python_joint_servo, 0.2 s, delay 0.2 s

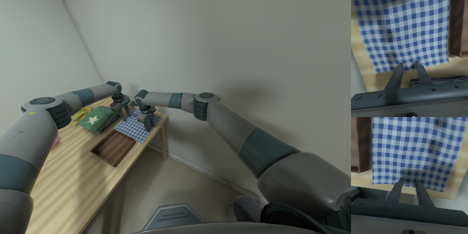R joints 75 -4 -93 59 78 -80 7, 657 109 13, 0 0 -100, 84 -54 0, 40. L joints 80 25 -100 50 -88 72 -97, 775 288 13, 0 0 -100, -85 53 0, 40. Torso joints 736. Base. Camera 137 -7 661, 68 -8 -73, -11 -99 0
right.servo_j([1.304, -0.072, -1.626, 1.024, 1.356, -1.400, 0.119])
right.gripper.move(0.040)
left.servo_j([1.393, 0.442, -1.753, 0.871, -1.533, 1.263, -1.695])
left.gripper.move(0.040)
torso.move(0.736)
base.move(0.000, 0.000, 0.000)

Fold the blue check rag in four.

right.servo_j([1.302, -0.075, -1.627, 1.016, 1.356, -1.398, 0.114])
right.gripper.move(0.034)
left.servo_j([1.385, 0.437, -1.752, 0.858, -1.532, 1.258, -1.703])
left.gripper.move(0.034)
base.move(0.000, 0.000, -0.001)
